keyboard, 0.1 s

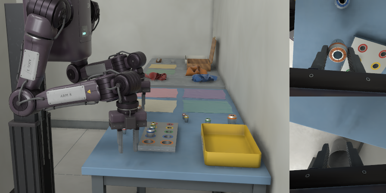R -52 418 1053, 0 100 1, 97 0 26, 35. L -32 405 1483, 1 100 1, 100 -1 8, 40. Base. Camera 493, 0 23 97, 100 0 0

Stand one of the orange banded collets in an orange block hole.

L> s19 e1 x9
